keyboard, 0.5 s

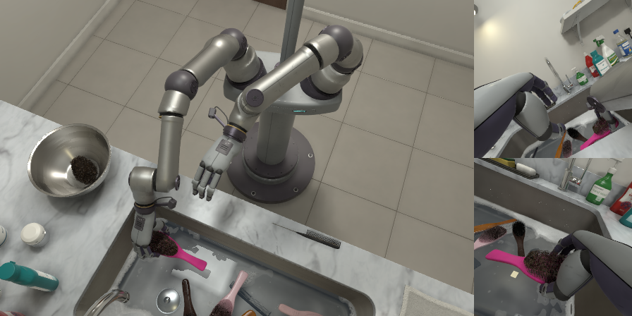R -255 1167 274, 26 96 -9, -45 4 -89, 55, tips 17 15 137, 26 86 138, 5 86 138, -14 80 133. L -94 917 372, -31 82 -48, 35 56 75, 50, tips 16 -18 137, 25 -84 138, 6 -85 138, -15 -85 134. Camera 1371, -1 90 45, 100 1 0

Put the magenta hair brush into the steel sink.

R> f68 i10 e6 l4 x15 L> x1
